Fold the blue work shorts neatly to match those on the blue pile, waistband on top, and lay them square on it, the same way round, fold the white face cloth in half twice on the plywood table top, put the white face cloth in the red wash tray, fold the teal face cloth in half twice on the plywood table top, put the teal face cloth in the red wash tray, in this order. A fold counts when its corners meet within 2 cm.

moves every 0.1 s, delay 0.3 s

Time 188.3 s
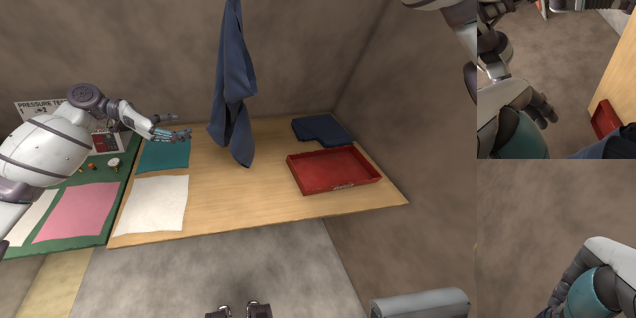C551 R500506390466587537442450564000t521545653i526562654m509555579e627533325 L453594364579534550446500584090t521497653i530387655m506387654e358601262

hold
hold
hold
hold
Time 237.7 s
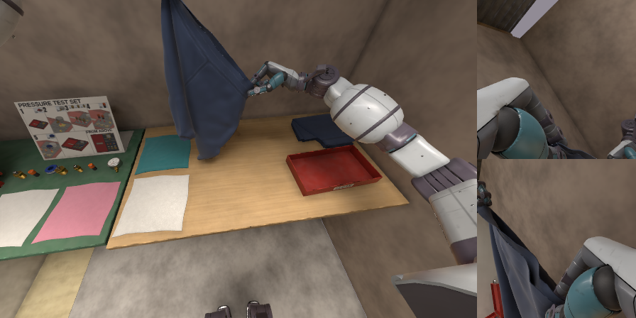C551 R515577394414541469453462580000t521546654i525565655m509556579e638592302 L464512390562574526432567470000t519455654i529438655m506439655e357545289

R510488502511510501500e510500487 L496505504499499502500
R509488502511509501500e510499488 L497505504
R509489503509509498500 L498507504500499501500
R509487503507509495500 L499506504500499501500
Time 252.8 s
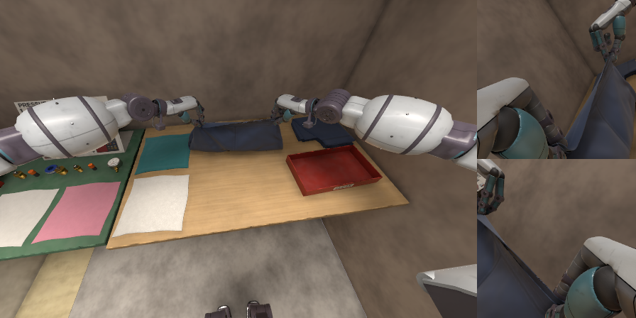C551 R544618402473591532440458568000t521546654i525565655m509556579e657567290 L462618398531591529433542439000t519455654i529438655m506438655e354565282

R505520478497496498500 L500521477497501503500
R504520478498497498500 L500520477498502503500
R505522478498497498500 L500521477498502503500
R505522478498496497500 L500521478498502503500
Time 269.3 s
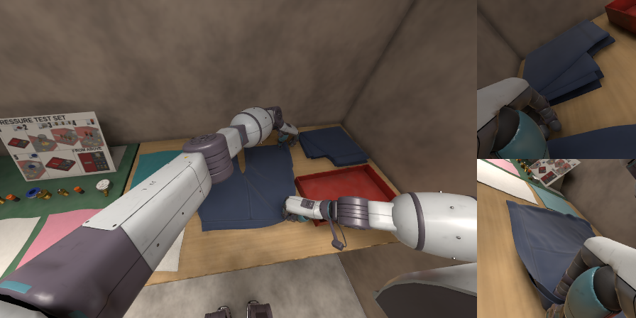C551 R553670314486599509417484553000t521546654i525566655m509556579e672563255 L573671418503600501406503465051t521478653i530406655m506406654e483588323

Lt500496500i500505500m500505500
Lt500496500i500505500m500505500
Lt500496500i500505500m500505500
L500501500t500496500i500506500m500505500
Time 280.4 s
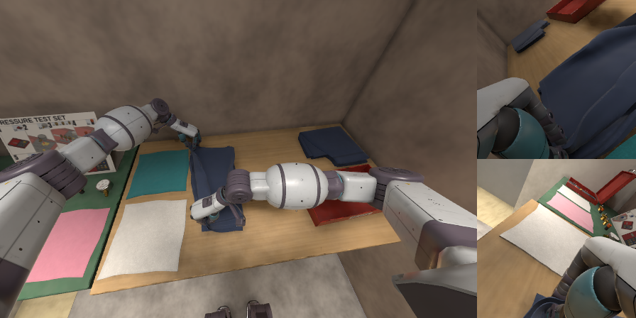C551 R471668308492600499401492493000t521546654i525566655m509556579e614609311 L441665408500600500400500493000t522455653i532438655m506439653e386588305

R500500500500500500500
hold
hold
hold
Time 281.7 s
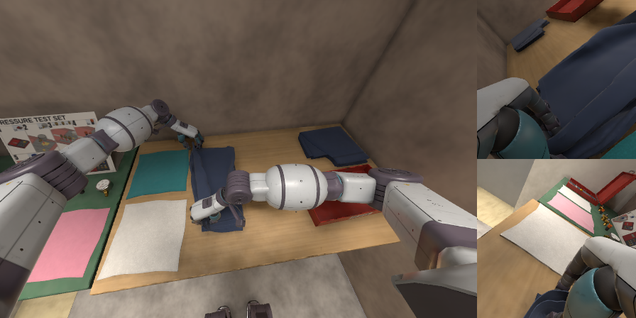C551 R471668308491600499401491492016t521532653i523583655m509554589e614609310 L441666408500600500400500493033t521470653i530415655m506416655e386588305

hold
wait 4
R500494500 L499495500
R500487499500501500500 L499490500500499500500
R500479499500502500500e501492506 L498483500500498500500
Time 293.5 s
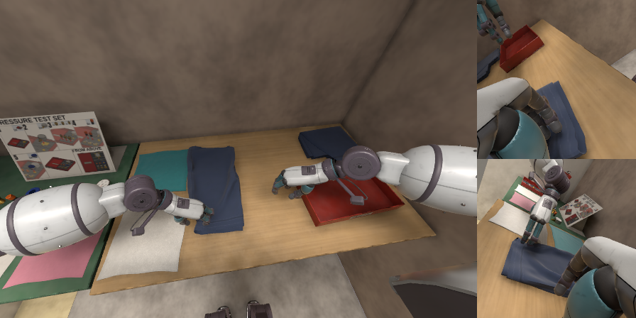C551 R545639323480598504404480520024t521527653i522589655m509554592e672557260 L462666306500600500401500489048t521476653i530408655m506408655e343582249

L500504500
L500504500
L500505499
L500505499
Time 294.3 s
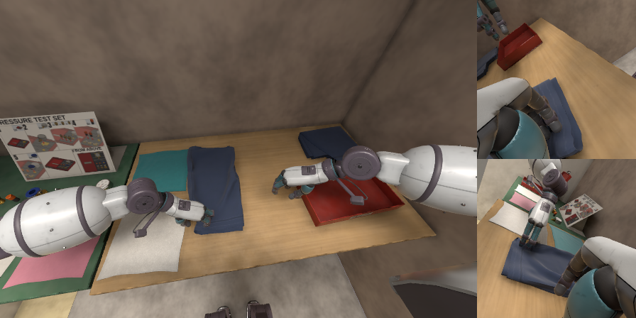C551 R545639323480598504404480520024t521527653i522589655m509554592e672557260 L463669306500600500401500488048t521476653i530408655m506408655e344583249

L500504500
L500504500
L500505500
L500500500
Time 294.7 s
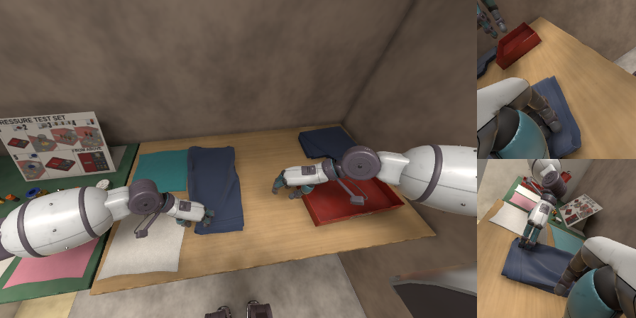C551 R545639323480598504404480520024t521527653i522589655m509554592e672557260 L463671306500600500401500488048t521476653i530408655m506408655e344584249

hold
hold
hold
hold
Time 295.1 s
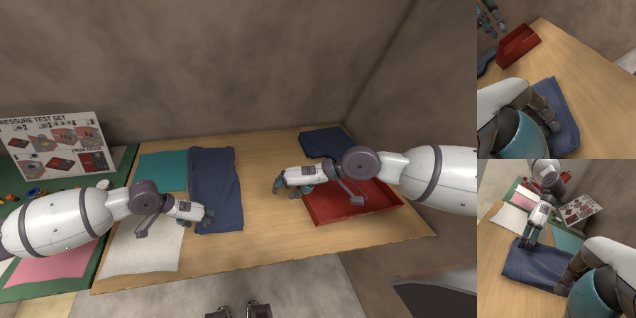C551 R545639323480598504404480520024t521527653i522589655m509554592e672557260 L463671306500600500401500488048t521476653i530408655m506408654e344585249

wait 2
L501500501i500499500
L504500501
L505501501
L506501500
L506501500
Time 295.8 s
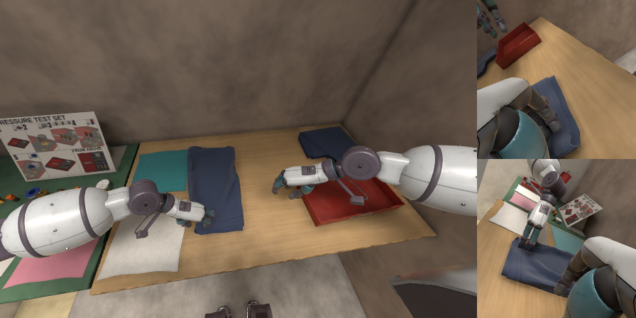C551 R545639323480598504404480520024t521527653i522589655m509554592e672557260 L463671306500600500401500488048t521476653i530408655m506408654e344585249

L505500500
L505500501
L505501501
L505501501i500498501
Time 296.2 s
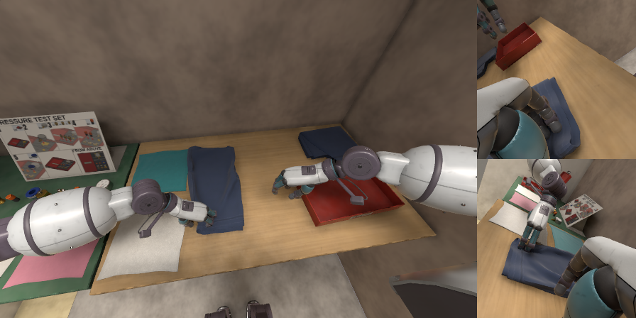C551 R545639323480598504404480520024t521527653i522589655m509554592e672557260 L465671306500600500401500489047t521476653i530409654m506408654e345586250

L506501501
L506500501
L506501501i501497500
hold
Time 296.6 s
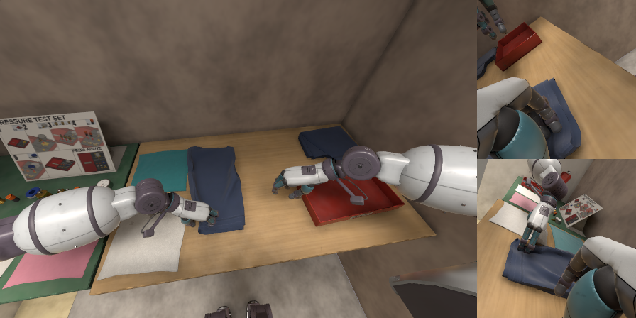C551 R545639323480598504404480520024t521527653i522589655m509554592e672557260 L467671306500600500401500489047t521476653i530409654m506408654e346587252

L501501500
hold
hold
L499494499i500498500
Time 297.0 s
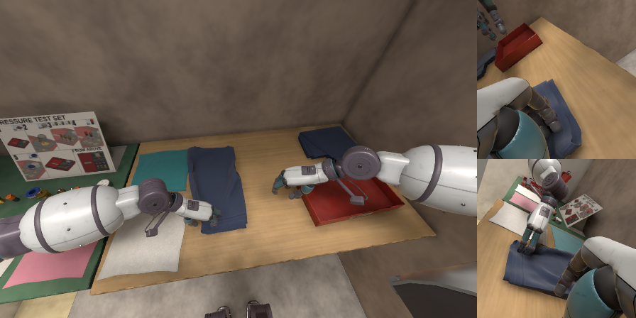C551 R545639323480598504404480520024t521527653i522589655m509554592e672557260 L469671307500600500401500489048t521476653i530408655m506408654e347589253

L497489499
L493491498
L490497496i499501500
L489500496500500499500i499502500
L491501498500500497500
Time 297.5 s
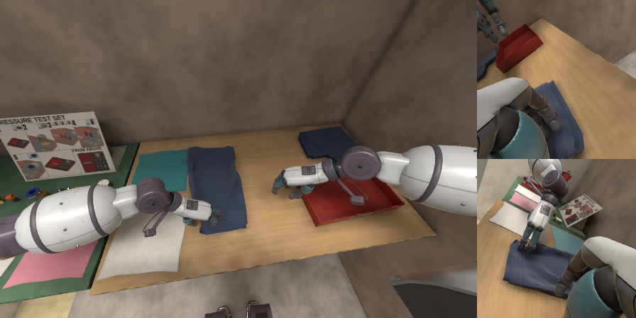C551 R545639323480598504404480520024t521527653i522589655m509554592e672557260 L468669306500600500401500488049t521476653i530406655m506408654e347587252

L494504499500500496500i500501500
L497506500500501496500
hold
L499502500
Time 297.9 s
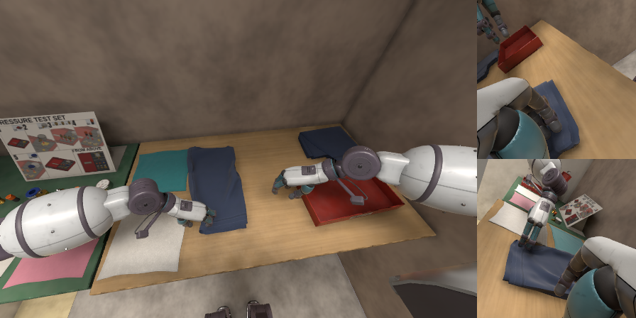C551 R545638323480598504404480520024t521527653i522589655m509554592e672557260 L465668305502600500401502488048t521476653i530407655m506408654e344584248

hold
hold
hold
L500501500
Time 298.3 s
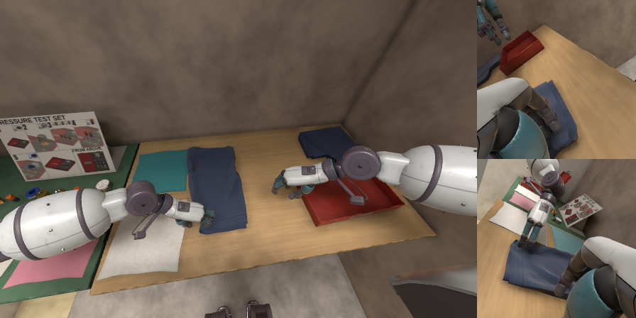C551 R545639323480598504404480520024t521527653i522589655m509554592e672557260 L464670305505600500401505489048t521476653i530408655m506408654e344584247

L500503500
L500504500
L501504500
L501504500
L500504500
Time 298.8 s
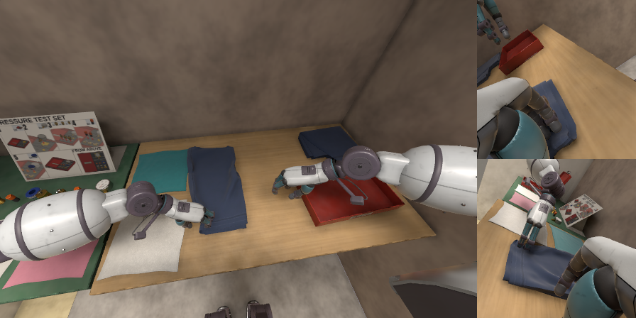C551 R545639323480598504404480520024t521527653i522589655m509554592e672557260 L464671305505600500401505489048t521476653i530408655m506408654e344584247

L500504500
L500500500
hold
hold
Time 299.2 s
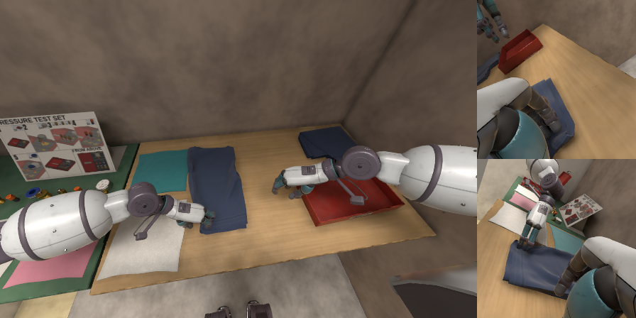C551 R545639323480598504404480520024t521527653i522589655m509554592e672557260 L464672305505600500401505489048t521476653i530408655m506408654e344585247

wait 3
L500500500t500497500i500503500m500502500
L502500501t500495500i500505500m500505500
L503500501t500495500
L504500501t500495500i500505500m500505500
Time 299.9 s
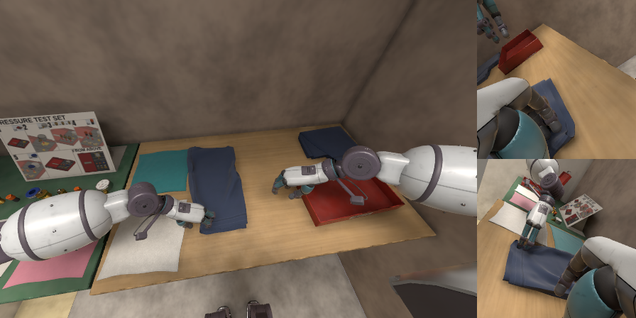C551 R545639323480598504404480520024t521527653i522589655m509554592e672557260 L464672305505600500401505489048t521476653i530408655m506408654e344585247

L504500500t500496500i500505500m500505500
L504500500t500496500i500505500m500505500
L504501500t500496500i500505500m500505500
L504501501t500495500i500505500m500505500
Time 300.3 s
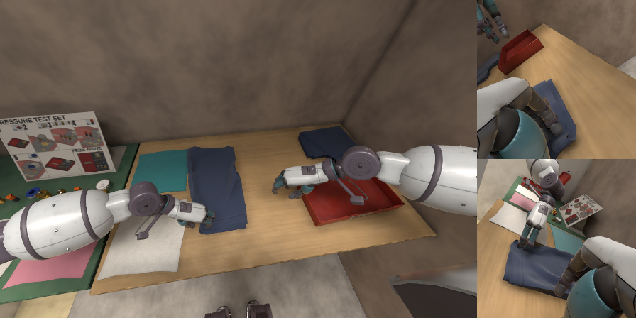C551 R545639323480598504404480520024t521527653i522589655m509554592e672557260 L465671305505600500401505489036t521470653i530414655m506414654e344586248

L504500501t500495500i500505500m500505500
L504500501t500495500i500505500m500504500
L504500500t500495500i500505500m500504500
L504500500t500495500i500505500m500504500
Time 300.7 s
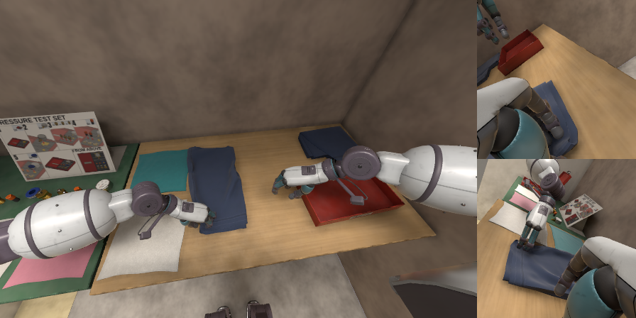C551 R545639323480598504404480520024t521527653i522589655m509554592e672557260 L467671305505600500401505489024t522465653i530420655m506421654e345587249

L504500501t500495500i500505500m500504501
L504501501t500495500i500505500m500504500
L504501500t500495500i500505500m500505500
L504501500t500494500i500505500m500505500
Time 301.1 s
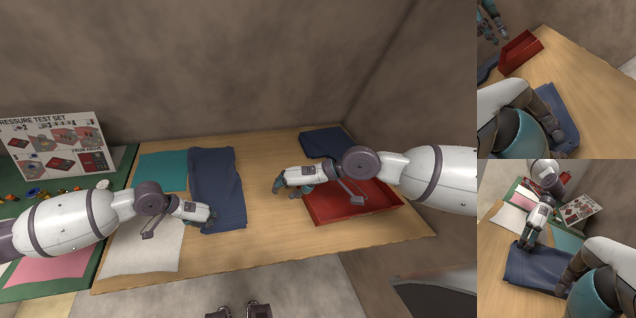C551 R545639323480598504404480520024t521527653i522589655m509554592e672557260 L469671305505600500401505489012t522460654i530427655m506426654e346588250

L503501500t500493499i500505500m500504500
L502501500t500493499i500506500m500505500
Lt500493499i500506499m500505500
Lt500495499m500505500
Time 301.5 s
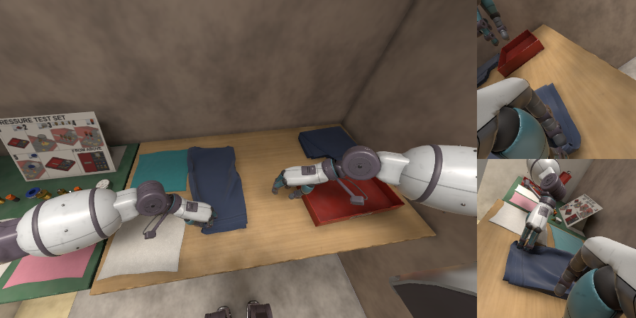C551 R545639323480598504404480520024t521527653i522589655m509554592e672557260 L470671306505600500401505489002t522455654i530433655m506432654e347589251

L500502500t500494498i500505498m500501499
Lt502482494i499513495m500504497
Lt503471489i499520492m500507496
Lt504467486i499524490m501509496
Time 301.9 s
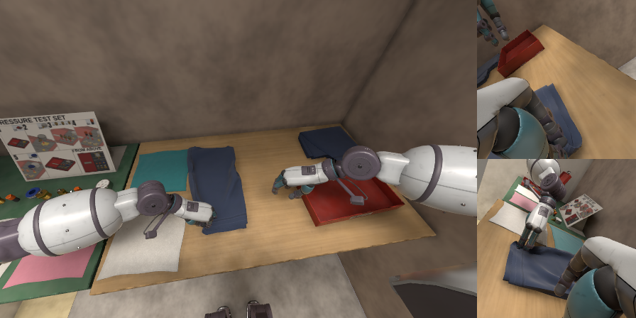C551 R545639323480598504404480520024t521527653i522589655m509554592e672557260 L471671306505600500401505489000t521453654i530436655m506437654e347589251

L499501500m501508496
Lt505468486
hold
hold
hold
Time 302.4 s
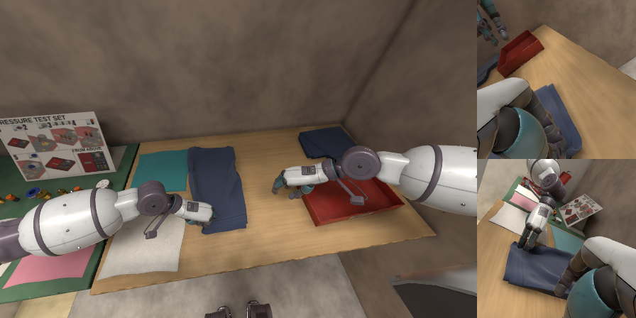C551 R545639323480598504404480520024t521527653i522589655m509554592e672557260 L471671306505600500401505489000t520449653i529441654m506438654e347589251

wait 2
L501497500
L502493500
L502491500
L502492500
L502492500
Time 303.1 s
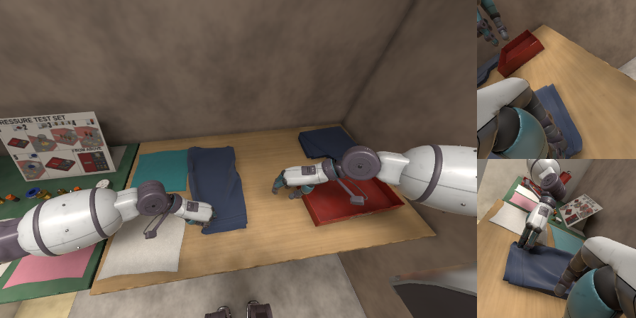C551 R545639323480598504404480520024t521527653i522589655m509554592e672557260 L471670306505600500401505489000t519449653i529440654m506438653e347589251

L502491500
L502491500
L501492500
L501495501
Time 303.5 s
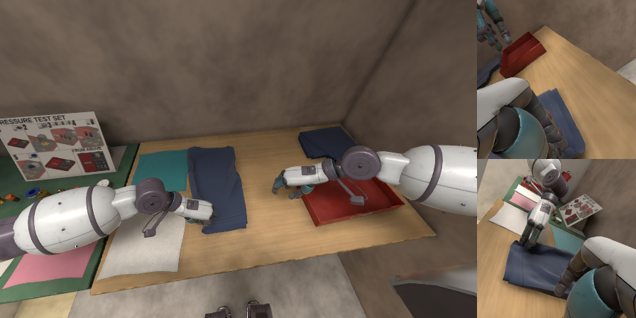C551 R545638323480598504404480520024t521527653i522589655m509554592e672557260 L472667306505600500401505489000t519449653i529440654m506438653e347588251

hold
hold
hold
hold
